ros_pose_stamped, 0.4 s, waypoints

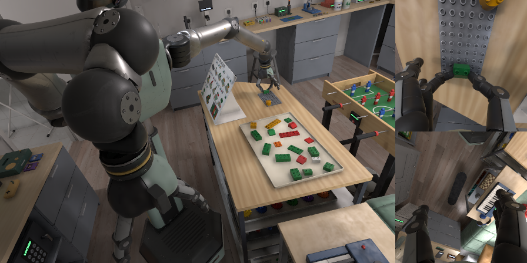R 632 -262 1284, 0 0 -100, 0 100 0, 126, tips 0 -75 145, 23 74 147, 0 74 147, -23 74 147. L 70 857 840, 1 0 -100, -55 -83 0, 25, tips 0 22 144, 23 -78 145, 0 -21 146, -23 -78 145. Base. Camera 870 -324 1631, -65 47 -60, 68 71 -17
right_pose: {position: {x: 0.6316, y: -0.2624, z: 1.2839}, orientation: {x: 0.000, y: 1.000, z: 0.000, w: 0.001}}
right_gripper: {position: 0.1261}
right_thumb: {thumb_x: 0.0000, thumb_y: -0.0753, thumb_z: 0.1451}
right_index: {index_x: 0.0230, index_y: 0.0736, index_z: 0.1467}
right_middle: {middle_x: 0.0000, middle_y: 0.0736, middle_z: 0.1467}
right_ring: {ring_x: -0.0230, ring_y: 0.0736, ring_z: 0.1467}
left_pose: {position: {x: 0.0696, y: 0.8565, z: 0.8396}, orientation: {x: -0.957, y: 0.289, z: -0.003, w: 0.001}}
left_gripper: {position: 0.0250}
left_thumb: {thumb_x: 0.0000, thumb_y: 0.0218, thumb_z: 0.1441}
left_index: {index_x: 0.0230, index_y: -0.0778, index_z: 0.1449}
left_middle: {middle_x: 0.0000, middle_y: -0.0209, middle_z: 0.1455}
left_ring: {ring_x: -0.0230, ring_y: -0.0778, ring_z: 0.1451}
base: {forward: 0.0000, left: 0.0000, turn_left: 0.000}

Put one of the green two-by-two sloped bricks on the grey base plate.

right_pose: {position: {x: 0.6316, y: -0.2624, z: 1.2844}, orientation: {x: 0.000, y: 1.000, z: 0.000, w: 0.001}}
left_pose: {position: {x: 0.0678, y: 0.8572, z: 0.8312}, orientation: {x: -0.957, y: 0.289, z: -0.002, w: 0.003}}
left_gripper: {position: 0.0104}
left_thumb: {thumb_x: 0.0000, thumb_y: -0.0006, thumb_z: 0.1348}
left_index: {index_x: 0.0230, index_y: -0.0774, index_z: 0.1451}
left_middle: {middle_x: 0.0000, middle_y: 0.0119, middle_z: 0.1300}
left_ring: {ring_x: -0.0230, ring_y: -0.0783, ring_z: 0.1455}
